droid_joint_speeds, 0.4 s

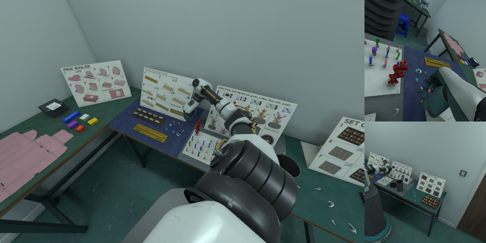R joints 16 59 72 92 -94 -85, 381 -521 78, 0 -1 -100, 31 95 -1, 0, tips 18 38 106, 19 52 108, 7 43 68, -10 41 60, -21 41 54. Torso joints 412. Base. Head -48 47. Camera 47 -66 664, 45 -51 -74, -75 -66 0

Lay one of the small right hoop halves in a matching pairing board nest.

[-0.17, 0.53, 0.30, 0.57, 0.06, 0.22, 1.00, 0.000, 0.000, 0.000, 0.002, 0.000, -0.001, 0.000, 0.002, -0.001, 0.000, 0.000, 0.000, 0.000, 0.000, 0.000, 0.000, 0.000, 0.000, 0.000, 0.00, 0.00]
